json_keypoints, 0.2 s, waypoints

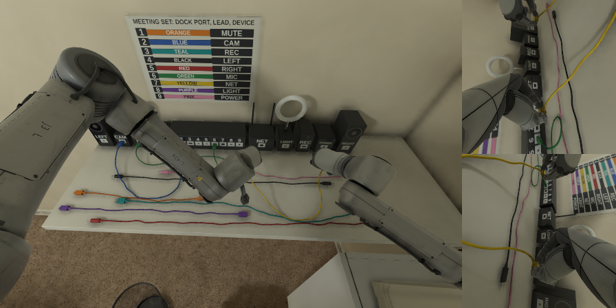R 591 -329 77, 49 -42 -76, 64 77 -1, 2, tips 16 38 134, 18 63 136, 7 48 68, -11 47 60. L 603 -32 78, 53 38 -76, -58 82 0, 2, tips 16 -38 135, 17 -64 136, 7 -49 68, -11 -47 60. Base. Head 0 47. Camera 136 -2 633, 68 0 -73, 0 -100 0
{"right": {"points": [531.8, -278.0, 168.8, 583.8, -337.0, 77.5, 597.8, -320.3, 77.3], "thumb": [16.5, 37.9, 134.0], "index": [17.7, 63.3, 136.3], "middle": [7.4, 48.5, 67.7], "ring": [-11.0, 46.8, 60.3]}, "left": {"points": [539.5, -77.2, 169.7, 596.5, -23.1, 78.4, 609.2, -41.1, 78.4], "thumb": [16.4, -38.0, 134.5], "index": [16.9, -63.5, 135.9], "middle": [7.1, -48.8, 67.6], "ring": [-10.8, -46.8, 60.2]}, "base": [0.0, 0.0, 0.000], "head": [-0.001, 0.819]}

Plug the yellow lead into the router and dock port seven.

{"right": {"points": [539.5, -238.0, 169.0, 601.2, -285.4, 77.2, 611.3, -268.1, 77.2], "thumb": [20.4, 68.5, 120.8], "index": [22.8, 31.4, 121.1], "middle": [7.3, 48.5, 67.6], "ring": [-11.0, 46.9, 60.3]}, "left": {"points": [547.3, -49.1, 170.1, 612.7, -6.7, 78.3, 621.5, -24.7, 78.4], "thumb": [19.4, -69.8, 120.6], "index": [22.8, -31.5, 119.9], "middle": [7.0, -48.9, 67.7]}, "base": [0.2, 0.0, 0.000], "head": [-0.002, 0.819]}
